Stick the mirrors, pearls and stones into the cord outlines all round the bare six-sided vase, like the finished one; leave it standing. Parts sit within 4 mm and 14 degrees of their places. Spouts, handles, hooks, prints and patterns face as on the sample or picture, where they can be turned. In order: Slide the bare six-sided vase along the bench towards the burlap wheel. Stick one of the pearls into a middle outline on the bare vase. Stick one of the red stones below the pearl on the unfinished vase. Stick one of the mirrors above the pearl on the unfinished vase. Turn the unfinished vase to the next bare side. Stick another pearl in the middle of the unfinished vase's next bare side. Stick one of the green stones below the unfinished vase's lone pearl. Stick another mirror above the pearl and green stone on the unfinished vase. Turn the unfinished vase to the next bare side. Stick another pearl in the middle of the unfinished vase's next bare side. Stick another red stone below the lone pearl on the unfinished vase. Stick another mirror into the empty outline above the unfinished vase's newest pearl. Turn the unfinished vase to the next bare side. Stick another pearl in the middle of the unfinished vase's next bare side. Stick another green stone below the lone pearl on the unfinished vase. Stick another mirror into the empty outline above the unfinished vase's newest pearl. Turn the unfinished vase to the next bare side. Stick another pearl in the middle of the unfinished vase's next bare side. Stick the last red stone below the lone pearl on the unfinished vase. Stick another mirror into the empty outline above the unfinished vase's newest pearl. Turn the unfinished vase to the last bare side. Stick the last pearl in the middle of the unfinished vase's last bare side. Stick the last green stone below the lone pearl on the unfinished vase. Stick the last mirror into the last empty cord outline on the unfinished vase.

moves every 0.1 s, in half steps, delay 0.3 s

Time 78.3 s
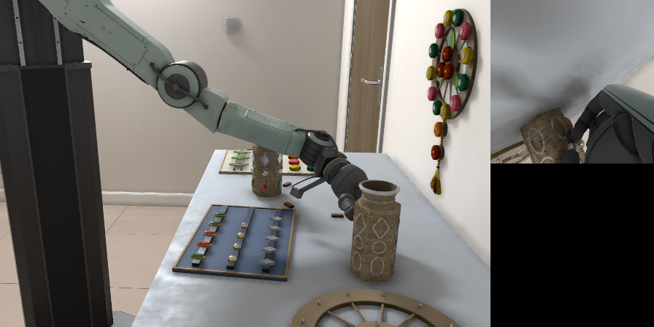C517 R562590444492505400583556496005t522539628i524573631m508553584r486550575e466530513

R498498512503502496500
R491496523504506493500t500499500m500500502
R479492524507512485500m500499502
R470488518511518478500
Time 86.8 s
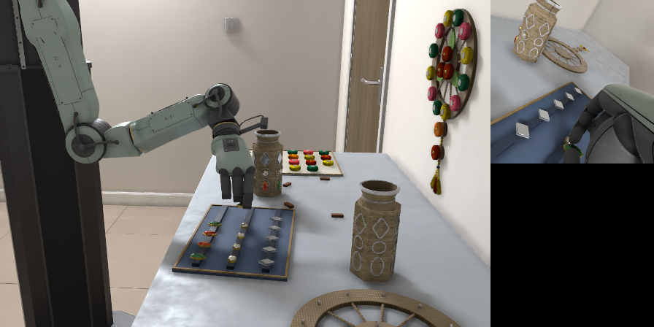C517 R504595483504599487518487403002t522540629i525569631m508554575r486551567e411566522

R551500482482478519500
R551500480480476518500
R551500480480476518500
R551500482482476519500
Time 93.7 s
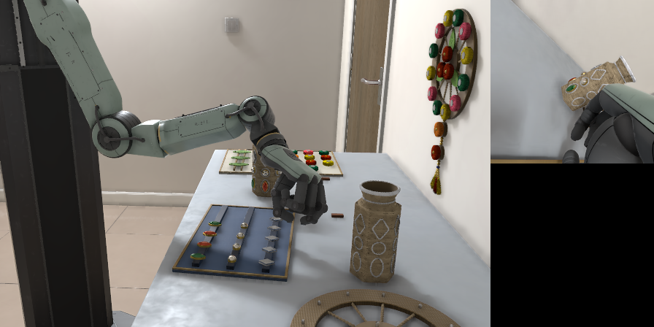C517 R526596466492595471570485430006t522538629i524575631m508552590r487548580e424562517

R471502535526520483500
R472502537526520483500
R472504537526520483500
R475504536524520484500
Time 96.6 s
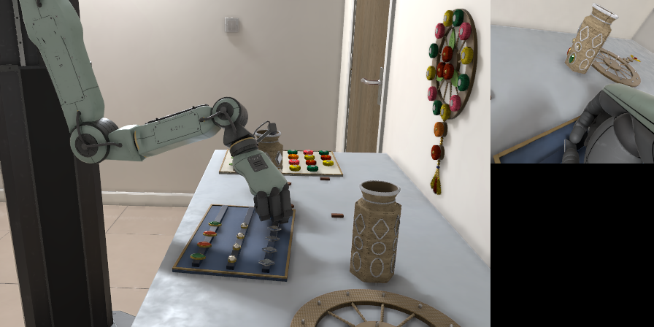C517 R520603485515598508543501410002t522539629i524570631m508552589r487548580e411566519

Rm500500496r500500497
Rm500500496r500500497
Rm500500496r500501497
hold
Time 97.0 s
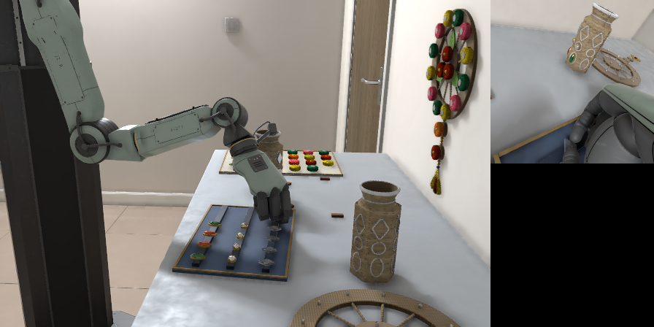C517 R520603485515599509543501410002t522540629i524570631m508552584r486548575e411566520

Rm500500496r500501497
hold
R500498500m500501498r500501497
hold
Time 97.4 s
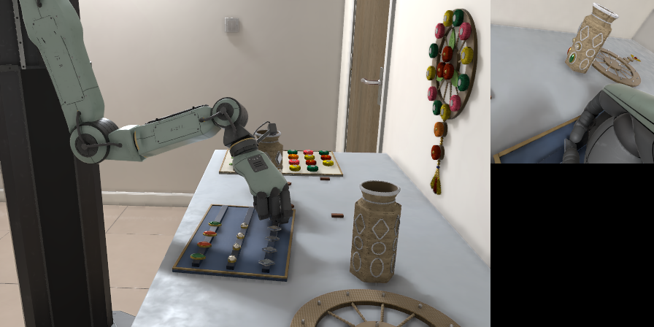C517 R520603485515598508543501410002t522540629i524570631m508552580r486549571e411566520

Rm500502499r500502498
hold
hold
R502498500511500504500
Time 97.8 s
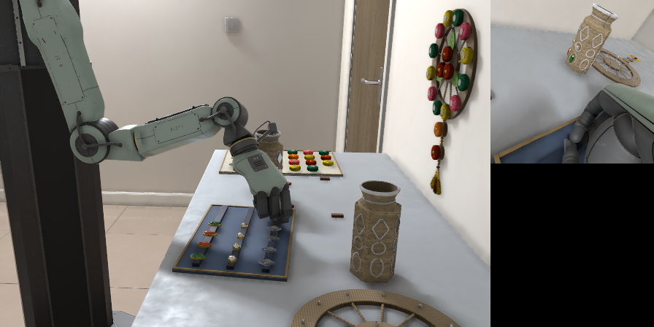C517 R520603485515598508543501410003t522540629i524570631m508553577r486551568e411566519

R502496498519500508500
R500490498515500507500
R500484498507498505500
R504476501496490511500
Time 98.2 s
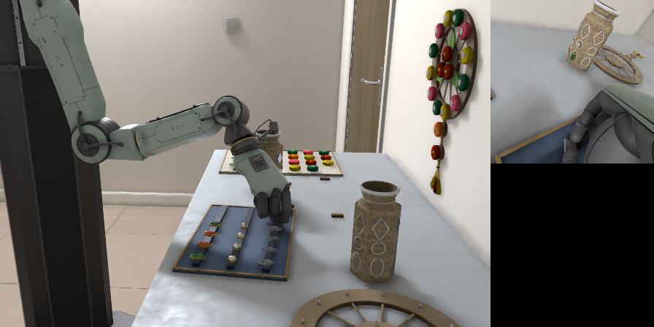C517 R520602485512598516542509410003t522540629i524570631m508554576r486552567e414565518

R508470500486482518500
R515470495482478521500
R522476490482478521500
R529480485482478521500
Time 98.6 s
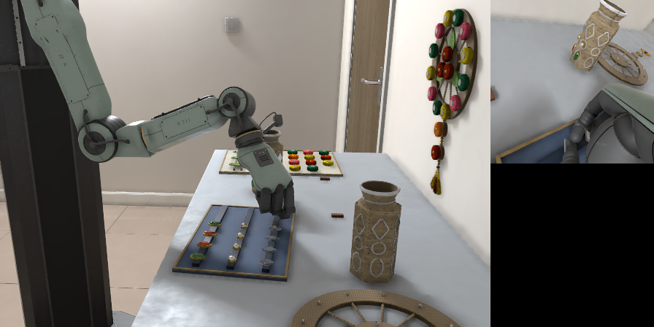C517 R520597485501599512550511414003t522540629i524570631m508554576r486552567e420563517

R532482484482478521500
R534484482482478521500
R534486482482478521500
R534488482482478521500
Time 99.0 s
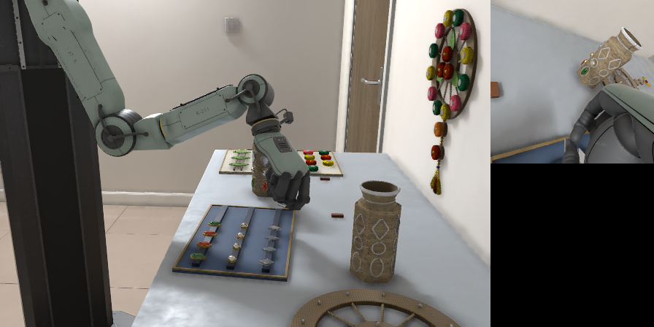C517 R525593481486599499561508421003t522540629i524570631m508554576r486552567e431559516

R532488482482478521500
R532486484482476519500
R532486484482476519500
R532488484480478518500
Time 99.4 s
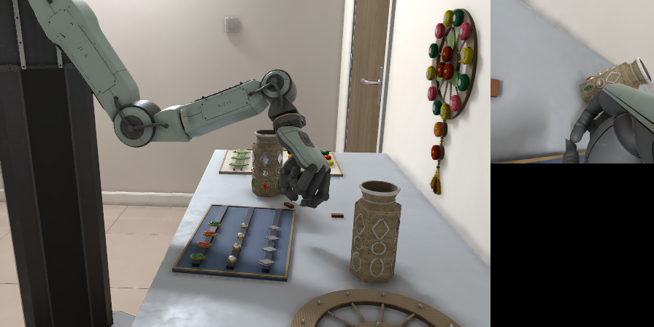C517 R532590476471594482572509431003t522540629i524570631m508554576r486552567e442553516

R532488482480478518500
R532490484482478521500
R532490484482476521500
R530488484482476519500
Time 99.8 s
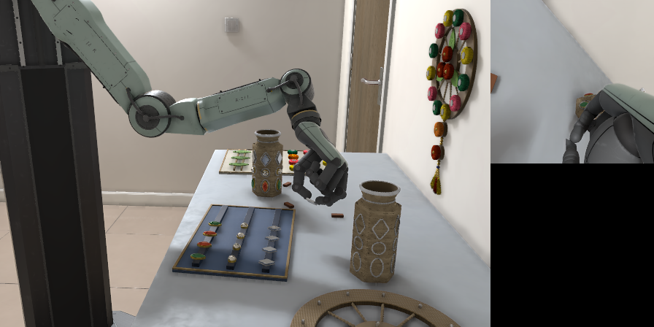C517 R539587472462585463581512443003t522540629i524570631m508554576r486552567e450547516

R530488482482478519500
R530490482482478519500
R530490482482478521500
R533488480482478521500
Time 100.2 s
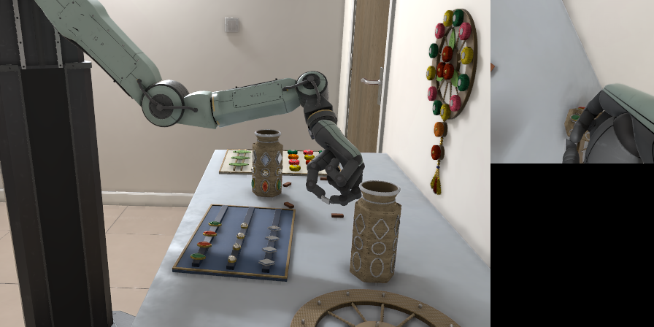C517 R546584467457571445588519456003t522540629i524570631m508554576r486552567e457540517

R535486476482476519500
R536488474482476519500
R532492474482476519500
R527494477482476519500
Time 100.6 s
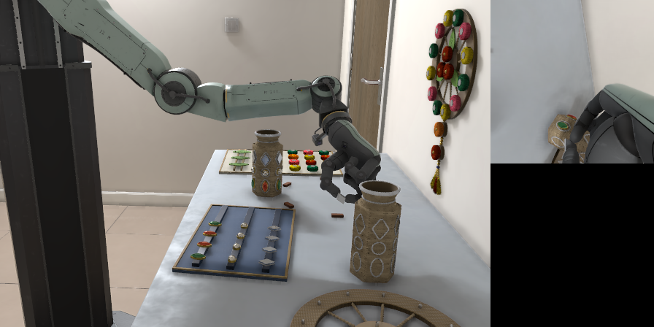C517 R553581462457555428590528468003t522540629i524570631m508554576r486552567e464533517

R523498478482478519500
R518500479482478519500
R514502480482476521500
R508504479482476521500
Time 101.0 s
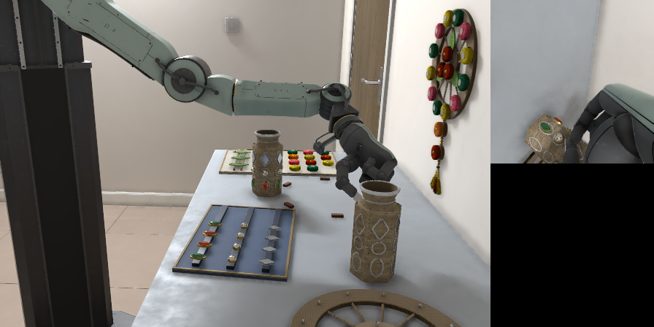C517 R560579456464538415590538479003t522540629i524570631m508554576r486552567e470526516

R504508480484478519500
R500512482484480517500
R499512484487482516500
R498508491492490509500
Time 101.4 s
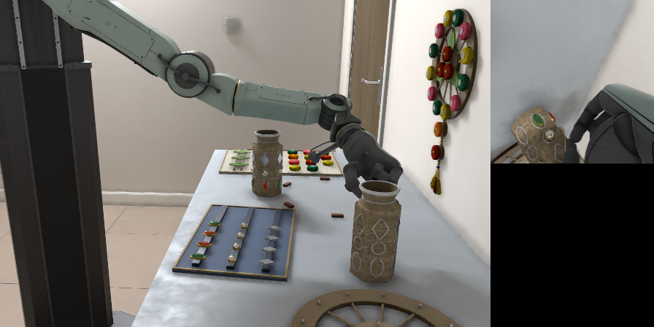C517 R562579451475521405586550488003t522540629i524570631m508554576r486552567e470526515

R498502498
hold
R500500500500500500500
hold
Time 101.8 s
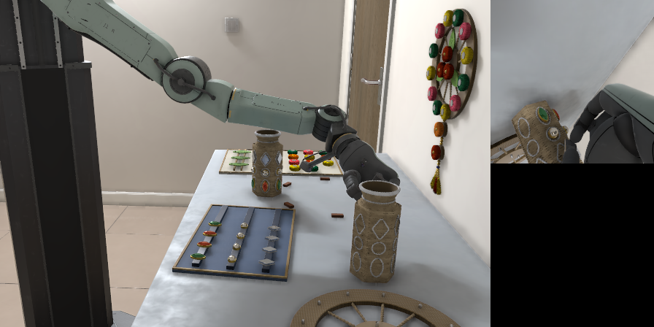C517 R562580449481513403583556491003t522540629i524570631m508554576r486552567e468528515

R500500498
R500498490500500502500
R498498479
R498500477
R498502481
R499500485t500506498
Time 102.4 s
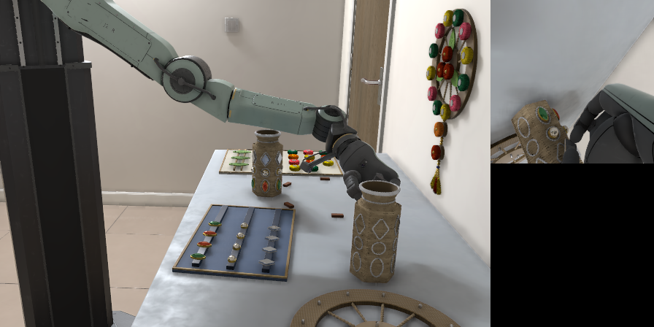C517 R562580447481512403582556491003t522540629i524570631m508554576r486552567e469527514

R500500492
R499500496
R499500496
hold
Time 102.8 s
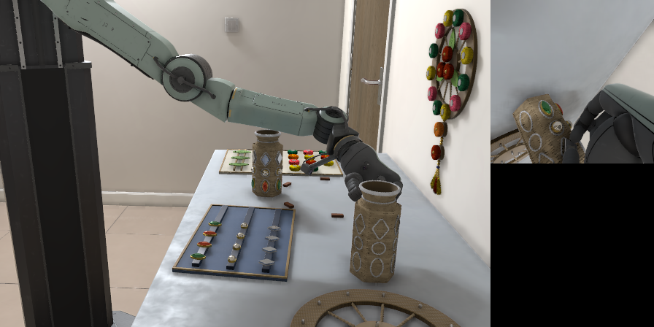C517 R562580443481512403582556491003t522540629i524570631m508554576r486552567e469526512

Rt501505498i501495498
R500500498t500502499i500498499
Rt500499500i500501500
hold
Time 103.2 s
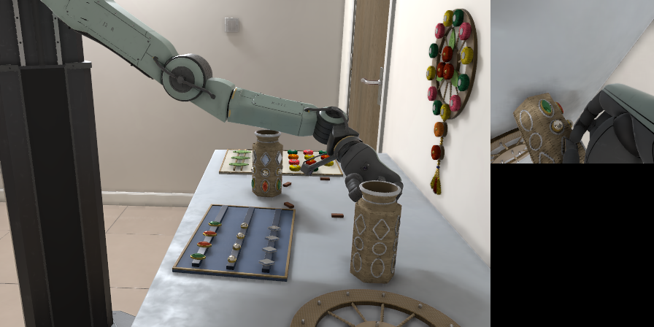C517 R562580443481512403582556491003t522540629i524570631m508554576r486552567e469526512

Rt500498500i500502500
hold
hold
hold
R500496510502500500500t500498500i500501500
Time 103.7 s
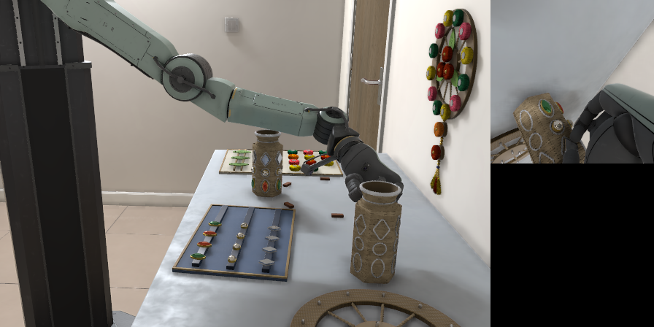C517 R562580442481512403582556491005t522539629i524572631m508554576r486552567e469526512

R502492521507504497500t500497500i500502500
R502482519515510489500t500499500m500499505r500498504
R502470513520514482500t500501500i499502500m500498508r500497507
R501468506524518480500m500498509r500498509
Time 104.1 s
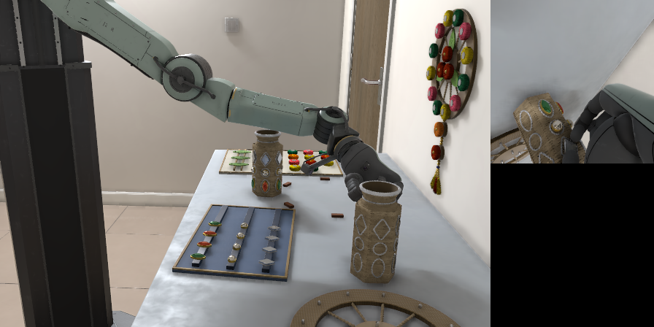C517 R562580444481514403582556492007t522537629i524573631m508554576r486552567e469527513

R503466507526518481500m500500507r500499507
R503464507524518480500m500501505r500500505
R501466506524518480500m500500503
R501466504525518478500m500500502r500500502
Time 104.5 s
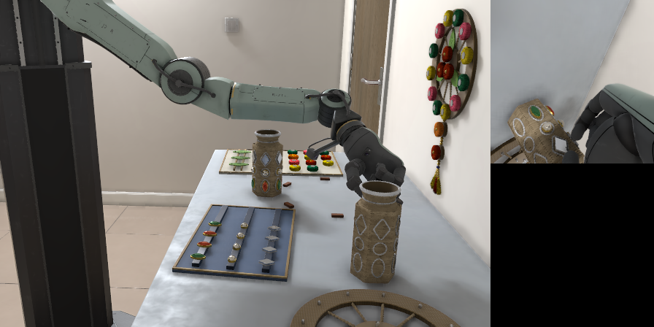C517 R562575447473532409588547490007t522537629i524575631m508551585r487549575e468527512

R501466504525518478500
R500470502526516481500
R500472498526516481500
R499474494524518480500
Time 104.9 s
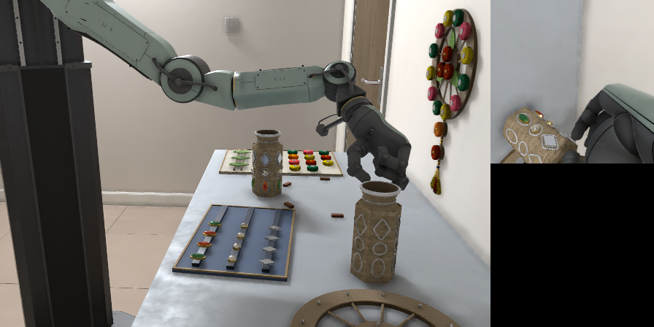C517 R562568449469553421593534486007t522538629i524575631m508552589r487549579e468527509

R498476491524518480500
R498478489526518481500
R497480485526518481500
R497484483524518480500
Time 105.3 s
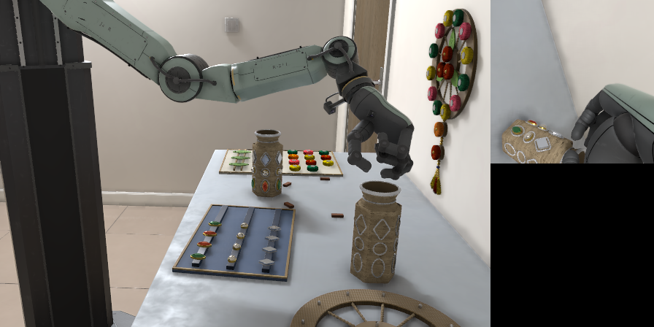C517 R562563449469571437595523480007t522538629i524575631m508552589r487549580e468526505

R498486479524518480500
R498488477524516480500
R495490473524516480500
R494494470526518481500
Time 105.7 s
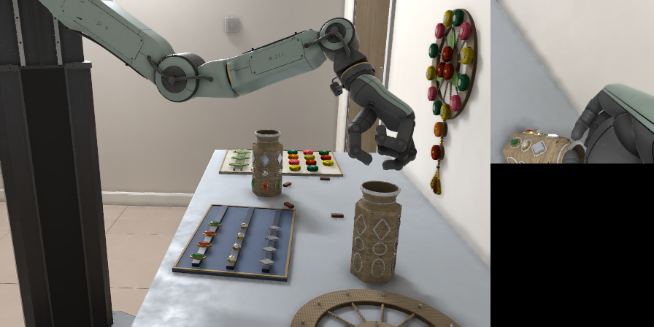C517 R562559447475588459594512469007t522538629i524575631m508552589r487549580e467525499

R494494468527518479500
R494496466525516478500
R494500466524516480500
R496500467524516480500
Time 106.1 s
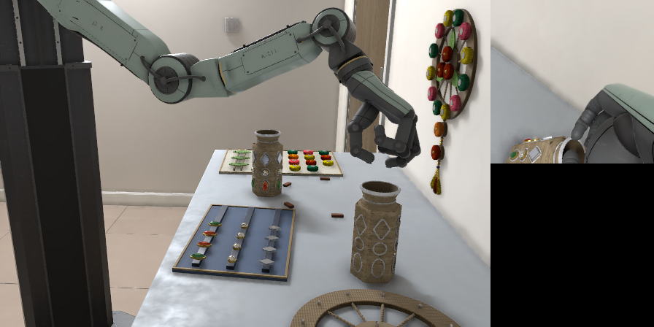C517 R562558442484596477591506460007t522538629i524575631m508552589r487549580e465525492

R496500471522516482500
R495500483512510490500
hold
hold
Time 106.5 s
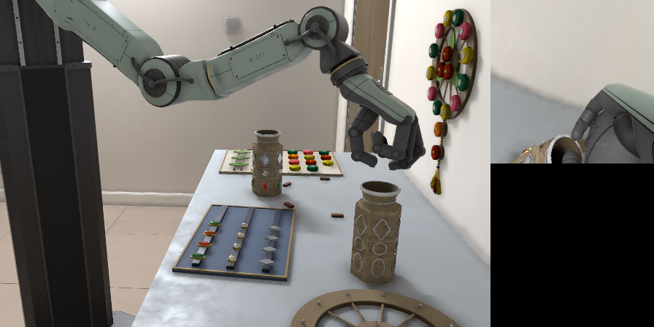C517 R561558435497600497586501449007t522538629i524575631m508552589r487549580e461526485

hold
hold
R500500498
Rt500500501i500501502m500500501
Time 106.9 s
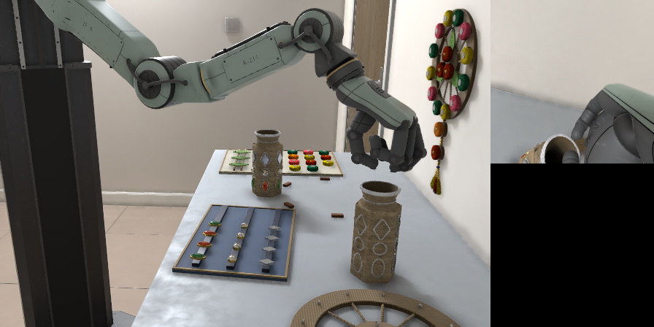C517 R561558434500600500585500447007t522538629i524575631m508552589r487549580e461526485

Rt501492509i498511512m499501513r500498506
Rt500474519i498529519m498512537r499501528
Rt501462518i501541515m496545554r497533558
Rt500463508i503531505m498569542r497566556
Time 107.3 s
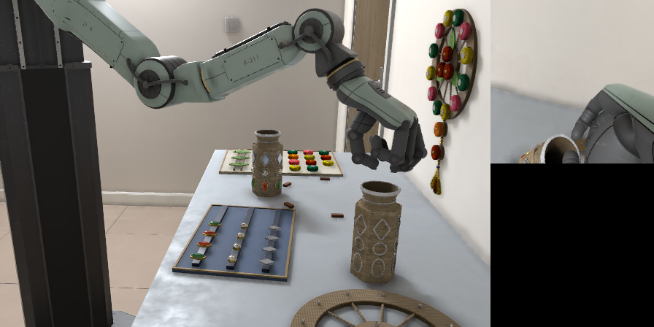C517 R561558434500600500585500447008t522537630i523576633m508552591r487549580e461526485

Rt497475499i505517498m499558519r499564532
Rt497488498i504507498m501529503r500540506
Rm500510500r500520498
Rt499498500m500503500r500512498
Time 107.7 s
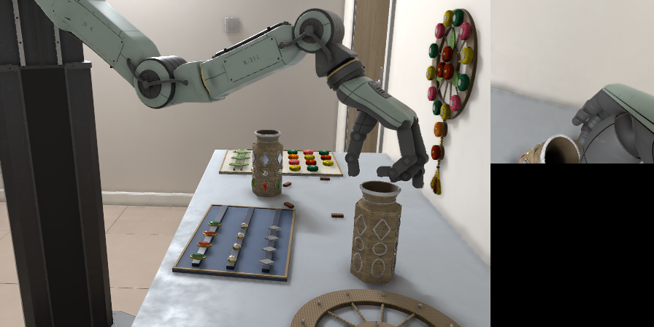C517 R561558434500600500585500447099t523495649i524618651m505608650r483595646e461526485

hold
R500504500t500507501i500498500m500498499r500496500
R498514500t500511501i500495500m500494499r500491500
R498526500t500508501i500493500m500492500r500489500
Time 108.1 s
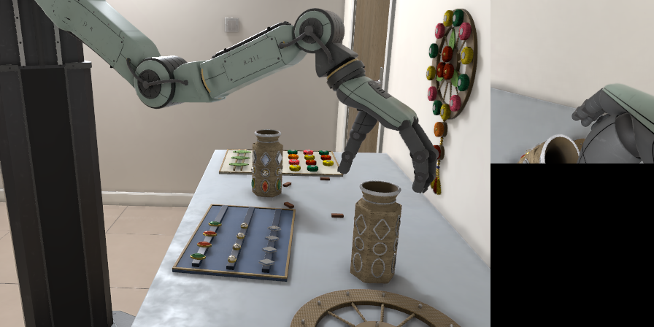C517 R561558434500600500585500447115t519487647i527623650m505625650r484625645e461526485

R498534500t500505500i500495498r500495500
R500538500t500505500m500494500r500495500
R500540500t500505500i500500499m500495500r500494500
R500538500t500504500i500498500m500495500
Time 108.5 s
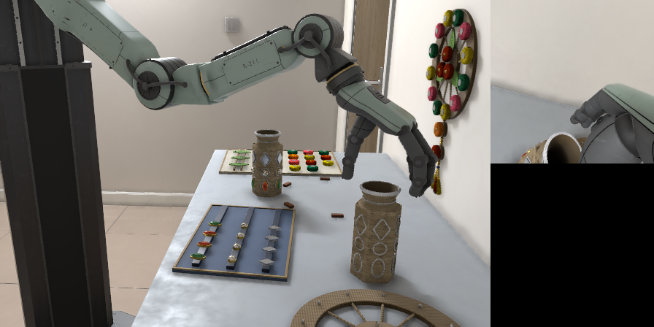C517 R561562434500600500585500447100t519497649i527614652m505618650r484616645e460527485

R498534502i500497500m500495500
R498526502t500504500i500497500m500499500
R500514500t499500500i500499500m500499500
Rt500499500m500499500
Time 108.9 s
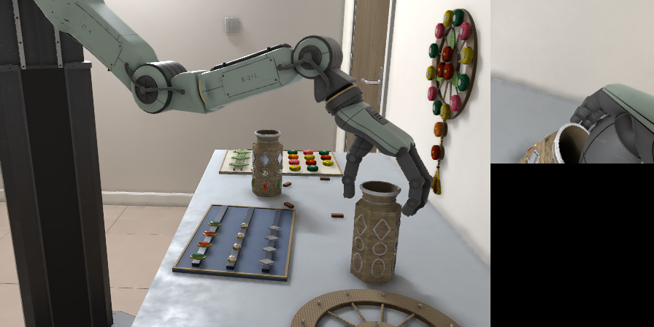C517 R561570434499600500585500447090t520502649i527611650m505612650r484610645e458529486

R500498500t500499500m500498500
Rt500503500i500497500m500498500r500497500
Rt500506500i500494500m500495500r500494500
Rt500509500i500491500m500492500r500491500
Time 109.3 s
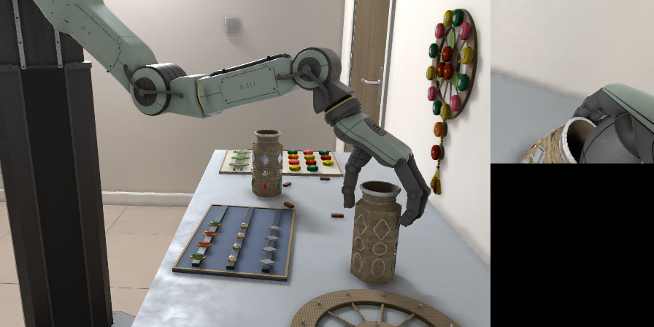C517 R561573434500600500585500447087t519503649i527609650m505610650r484609645e458530486

Rt500510500i500495500m500490500r500495500
Rt500504500i501495500m500495500r500495500
Rt500498500i501495500m500495500r500495500
Rt500499500i500499500m500499500r500495500
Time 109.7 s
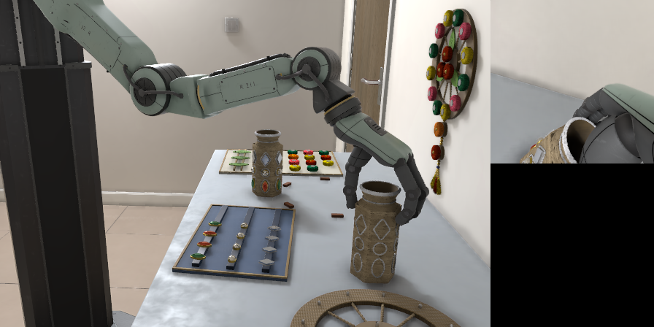C517 R561573434500600500585500447071t519511649i527601650m505601650r484601645e458530486

Rt500506500i500498500m500499500
Rt501513500i500496500m500499500
Rt501514499i500494500m500497499
R500498502500504500500t501511499i500493500m500495499
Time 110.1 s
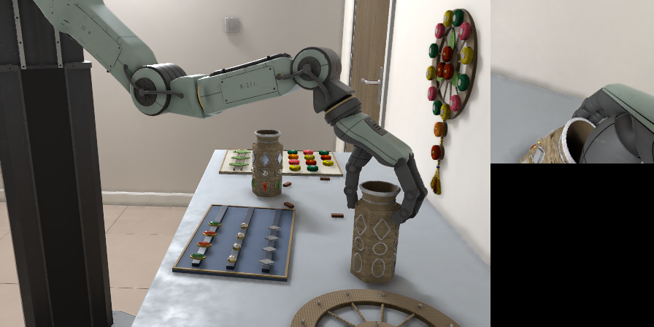C517 R561573434500600500585500447070t519511649i527600650m505600650r484596645e458530486

R501496504500516498500t501511499i500491499m500493499r500498500
R503494507500532498500
R501494506500550500500t501512499
R502494502500562500500
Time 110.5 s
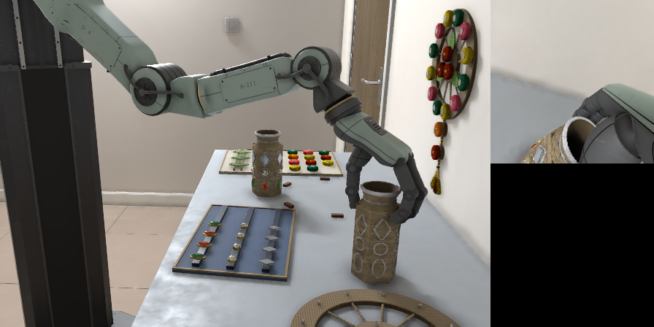C517 R561573434500600500582500442068t519513649i527600650m505600650r484595645e458530487

R502494500498566500500
R502494500498566500500
R500494500498558500500
R500494498498550502500
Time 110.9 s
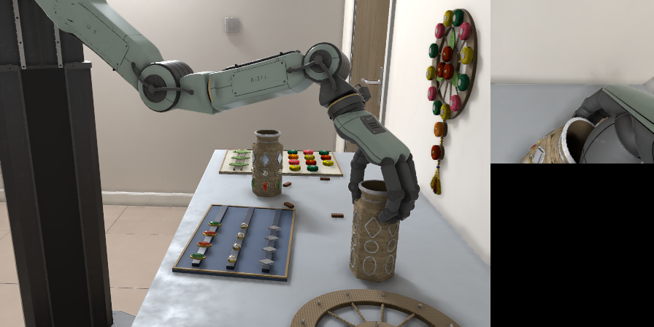C517 R561573435500600501550501413067t519513649i527599650m505599650r484594645e463527492

R502494500500546502500
R504496503500540500500
R503498507498532500500
R499498506498520500500
